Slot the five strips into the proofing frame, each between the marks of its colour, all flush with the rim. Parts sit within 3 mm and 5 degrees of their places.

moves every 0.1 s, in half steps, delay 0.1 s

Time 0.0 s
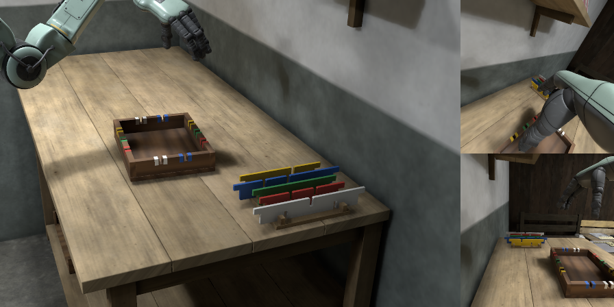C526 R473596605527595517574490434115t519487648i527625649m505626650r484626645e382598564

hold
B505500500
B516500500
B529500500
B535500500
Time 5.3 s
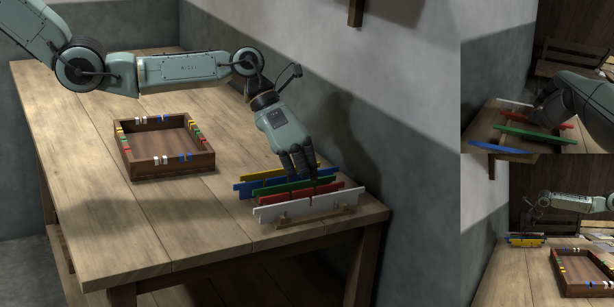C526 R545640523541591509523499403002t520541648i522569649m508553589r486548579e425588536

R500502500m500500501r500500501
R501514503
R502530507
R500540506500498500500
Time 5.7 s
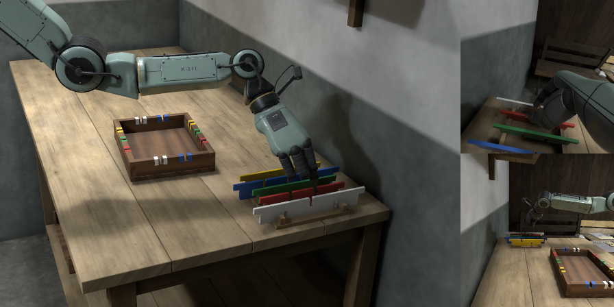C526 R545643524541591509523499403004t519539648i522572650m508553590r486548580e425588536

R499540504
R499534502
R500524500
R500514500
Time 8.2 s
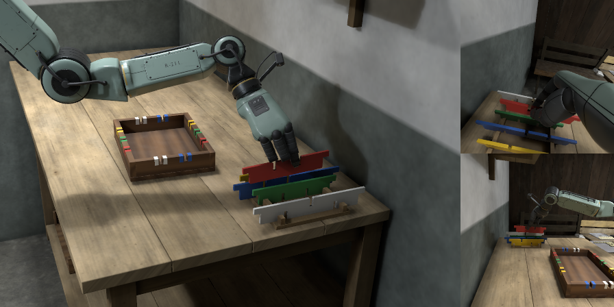C526 R534636532542590509523499403000t520547648i522567649m508552580r486549571e417595538

R402498565m500501497r500501497
R399500566
R400502564499502502500
R399504566499504502500m500501499r500502499
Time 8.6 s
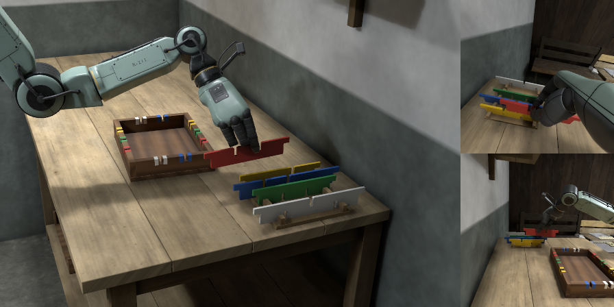C526 R512635546542590509523499403000t520547648i522567649m508553576r486550568e400605542

R401502567499504502500
R401502567499504504500
R401502567499506504500
R401502567500506504500
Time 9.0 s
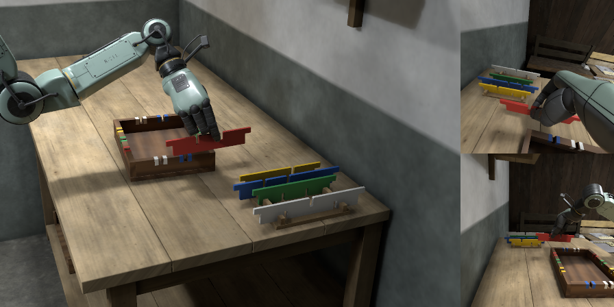C526 R490635560542591506520498402000t520547648i522567649m508554576r486552567e387610544

R404502564500504504500
R416504555
R433510545499502502500
R457514528
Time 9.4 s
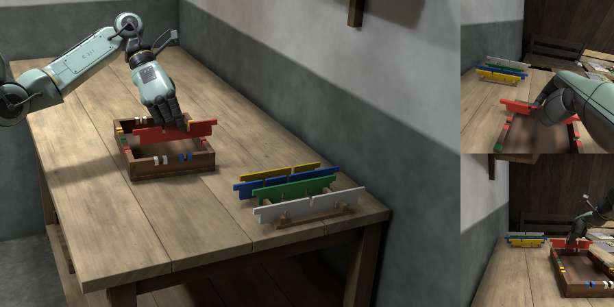C526 R471636573541591505517498402000t520547648i522567649m508554576r486552567e377613545

R477514515
R491508507501500503500
hold
hold
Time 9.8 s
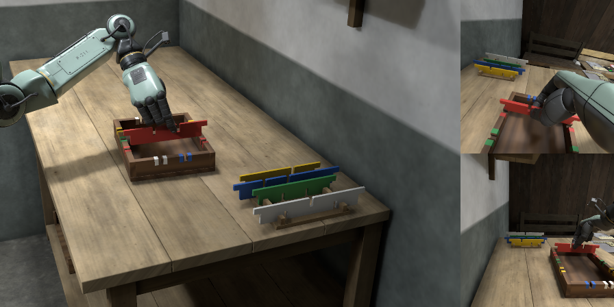C526 R466638576540591505516498401000t520547648i522567649m508554576r486552567e374613546

hold
R503508499501500503500
R503518499500502504500
R500522500
R497522501
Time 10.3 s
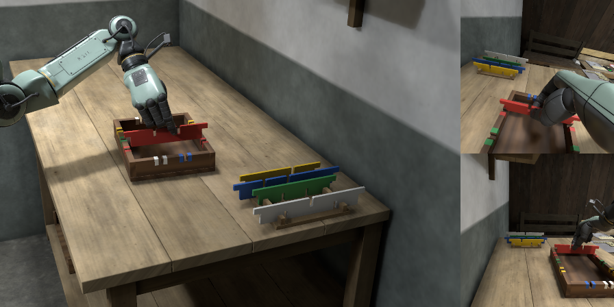C526 R466640575539592505516498401000t520547648i522567649m508554576r486552567e375613546

R498520499
R500518500
hold
R500504500
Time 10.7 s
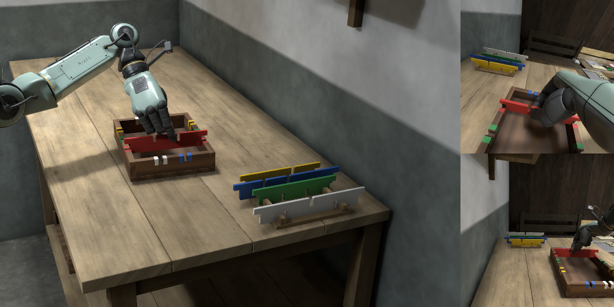C526 R466645575538592505516498401000t520547648i522567649m508554576r486552567e374613545

hold
hold
hold
R500500500
R500502500501498498500
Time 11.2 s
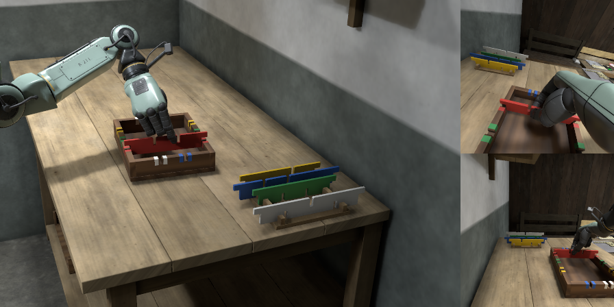C526 R466645575538592505516498401000t520547648i522567649m508554576r486552567e374613545

R500506500
R498510499
R500510500
R500510500
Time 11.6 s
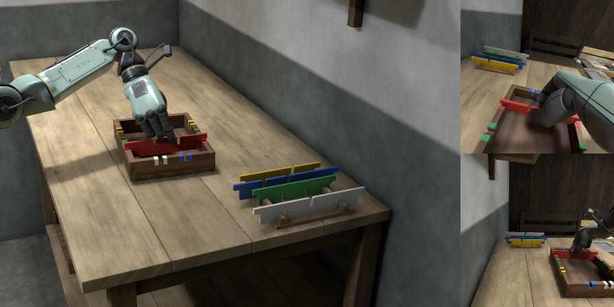C526 R466646575539592505516499401000t520547648i522567649m508554576r486552567e374614544

R500510500
R498510499
R500510500
R500510500
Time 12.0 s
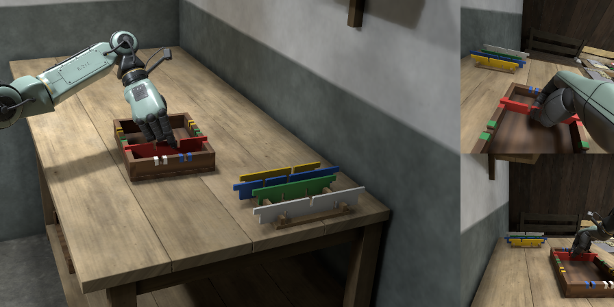C526 R466649575539592505516499401000t520547648i522567649m508554576r486552567e373614544

R501510498
R500510500
R500506500
hold
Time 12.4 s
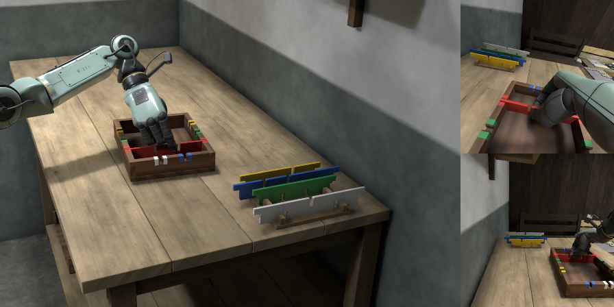C526 R466651575539592505516499401000t520547648i522567649m508554576r486552567e373614544

hold
Rt500504499i500496499
Rt499500500i500500501
Rt500499500i500501500
hold
Rt500499500i500501499
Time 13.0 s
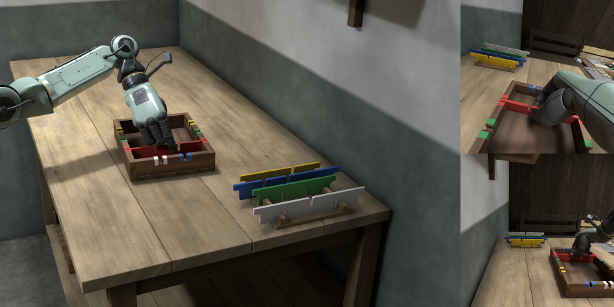C526 R466651575539592505517499401000t519545648i522568650m508554575r486552567e373614544

Rt500499500
Rt500498500i499502500
Ri500502500
Rt501498500m500500502r500499502
Rt500498500r500498506
Rt500497500i499501500m500498508
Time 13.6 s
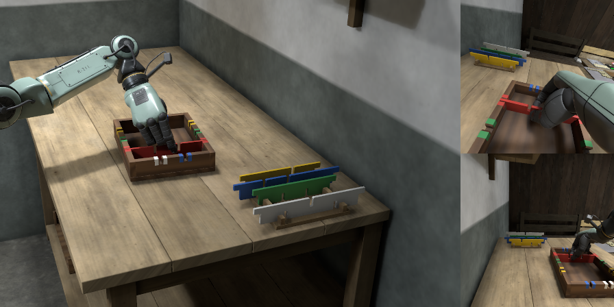C526 R466651575539592505516499401001t520543648i522571649m508554576r486552568e373614544

Ri499501501m500498510r500499506
Rr500499506
R500488500m500501504r500499506
R500464500m500500503r500499504
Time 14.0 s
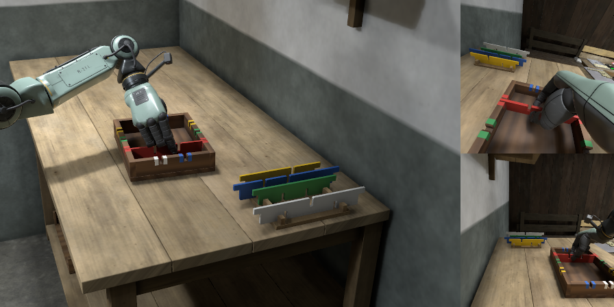C526 R466651575539592505517499401003t519540648i521572650m508552586r486549576e373614544

R506442496497490497500m500500503r500499502
R518428488490474492500
R526436478484458485500i500501500
R532456474478446479500
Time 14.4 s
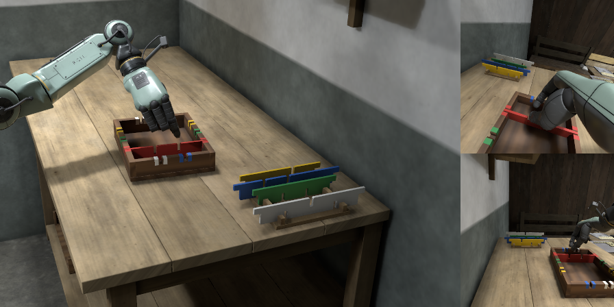C526 R469638574542591507530493405003t519540648i521572650m508552589r486548579e372614543

R532476472475444477500
R532488474475446477500
R533494476476448478500
R531498476476452480500
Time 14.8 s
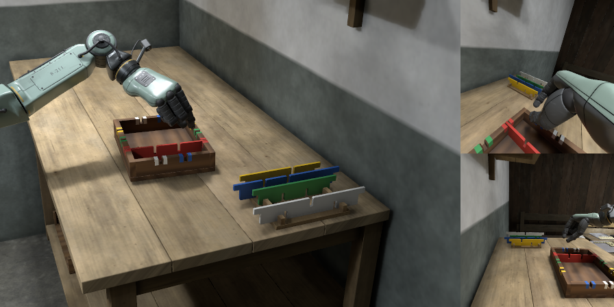C526 R476633568551585510562471428003t519540648i521573650m508552589r486548580e361617532

R531500476474454479500
R530502477473454481500
R528502477474456484500
R526502478476460484500
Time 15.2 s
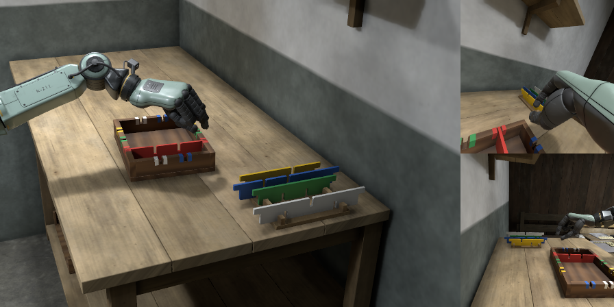C526 R484632563558581513578451461003t519540648i521573650m508552589r486548580e352617525

R522500483480468486500
R516500487485476488500
R513502488487480490500
R513502488488482493500
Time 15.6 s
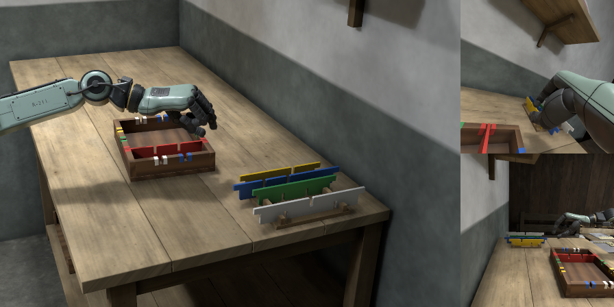C526 R488632560562577515579440487003t519540648i521573650m508552589r486548580e348617524

R515500489488482493500
R514500491488482493500
R513500490487482495500
R513500490487482495500
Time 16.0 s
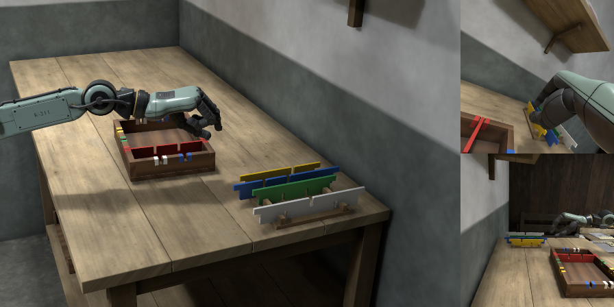C526 R491633558563576516576436504003t519540648i521573650m508552589r486548580e349617525

R513500490489484496500
R513500490489484496500
R514500491487484495500
R514500492487484495500
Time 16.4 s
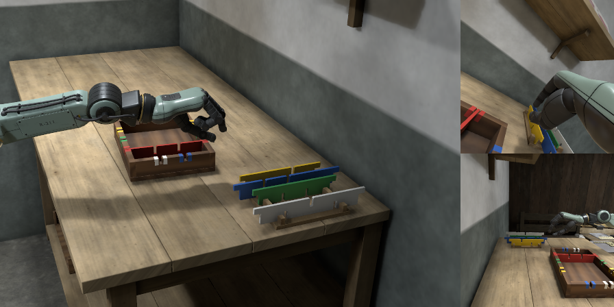C526 R494633556564575517573434519003t519540648i521573650m508552589r486548580e351617526

R514500491485480494500
R518500488483476493500
R518500486483476495500
R518500486483476495500
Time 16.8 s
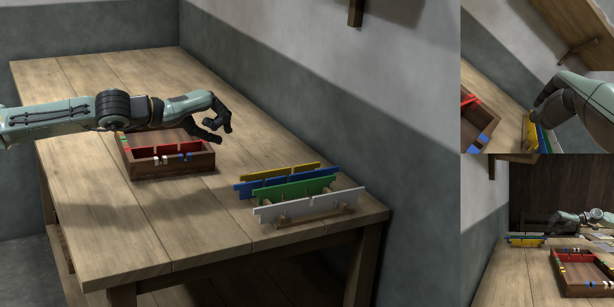C526 R498633554564574518565434538003t519540648i521573650m508552589r486548580e357617527

R524500483479470494500
R531498480471460493500
R538500474464452493500
R541500471461448491500
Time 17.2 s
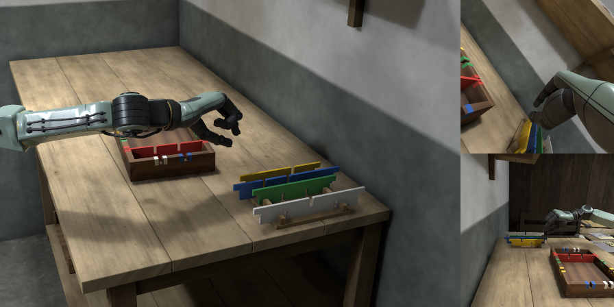C526 R503632550564574520548441565003t519540648i521573650m508552589r486548580e368616525

R544500470460446493500
R542500469461446496500
R541500471463446496500
R541504473465448497500
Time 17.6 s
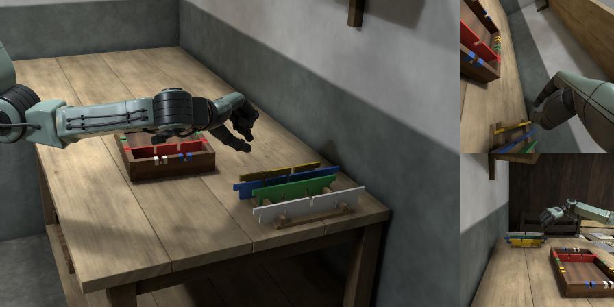C526 R513633543560577523512463592003t519540648i521573650m508552589r486548580e392610519

R541508473467450498500
R535514475473456498500
R533520476479464498500
R530526479481470499500
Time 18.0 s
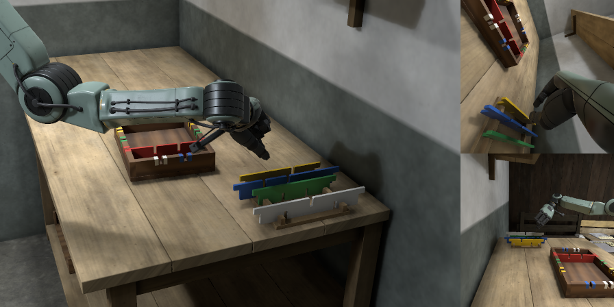C526 R521636538554580527476484596003t519540648i521573650m508552589r486548580e416596513

R520528486487480499500
R508530495494492500500
R503520499
R500504500
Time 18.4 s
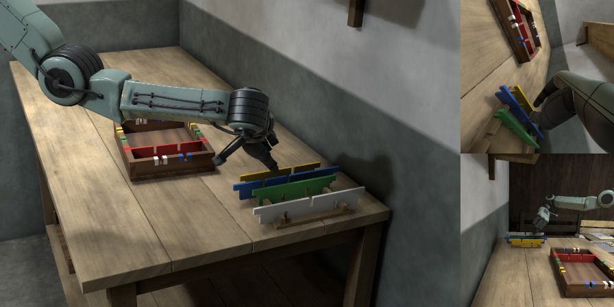C526 R524642535551582527464491593003t519540648i521573650m508552589r486548580e427586511

hold
hold
R501516498
R501532498
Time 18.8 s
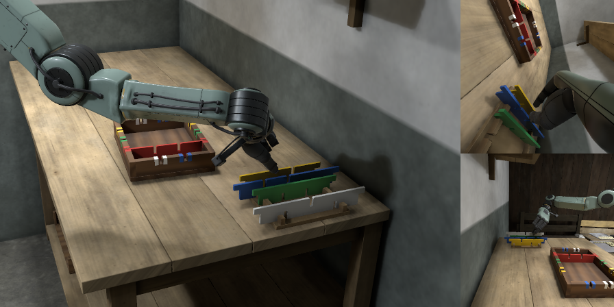C526 R524642535551582527464492593003t519540648i521573650m508552589r486548580e427586511

R501534498
R501530498
R500526500
R498520499
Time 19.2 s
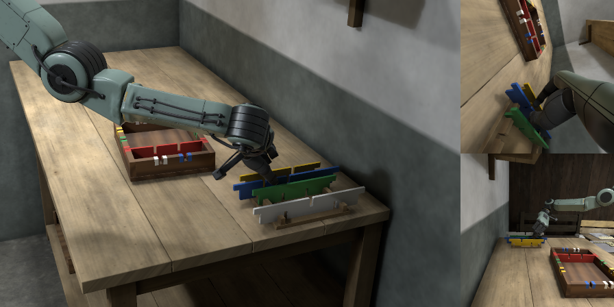C526 R525650535551582527465491593003t519540648i521573650m508552589r486548580e428584510

hold
R500502500
hold
hold
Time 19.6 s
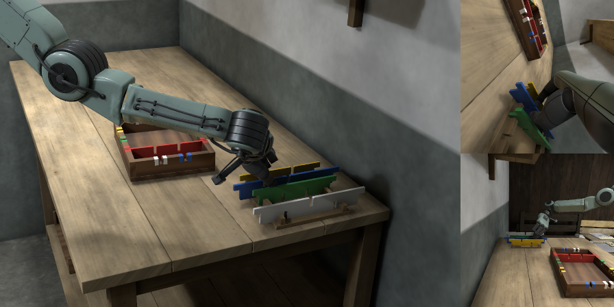C526 R524652535551582527465492593003t519540648i521573650m508552589r486548580e429583510

Ri500497500
Rt500503501i501494500
hold
Rt500504501i501494500
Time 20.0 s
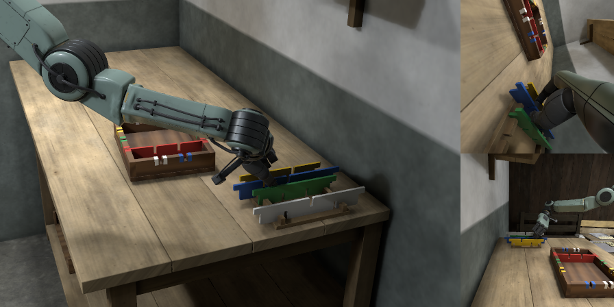C526 R524652535551582527465492593000t519541649i522569651m508552589r486548580e429583510

Rt500506500i500494500
Rt500506500
Rt500504498i500496498
Rt501508497i501492497m500500497r500500498
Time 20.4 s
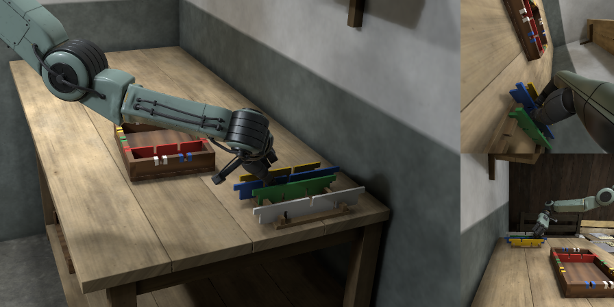C526 R524652535551582527465492593000t519544650i522566651m508552589r486548580e429583510

Rt501511495i502488495m500500496r500500496
Ri502489496
R500496500t501511497i502489496m500500496r500500496
R500482500m500500496r500500497
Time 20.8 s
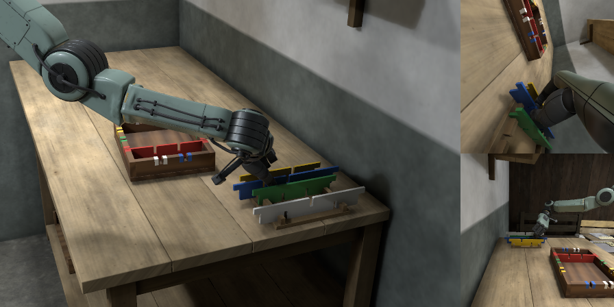C526 R524652535551582527465492593000t519545648i522565650m508552586r487548576e429583510

R499468502m500500496r500500497
R493452508m500500496r500501497
R485442518500502500500
R477452525500506500500m500500496r500501497
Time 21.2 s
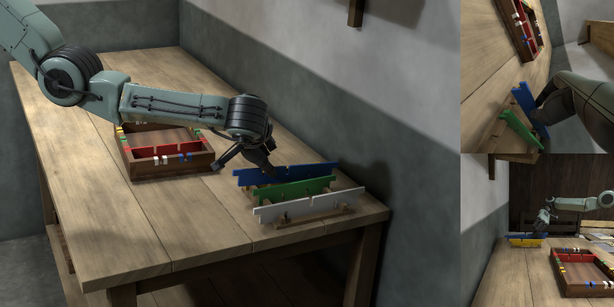C526 R523643536551582526465492593000t519545649i522565650m508553581r486549572e426586511

R471472531503514499500
R467484536503520499500m500501497r500501497
R466488538503522499500
R465488540503524499500
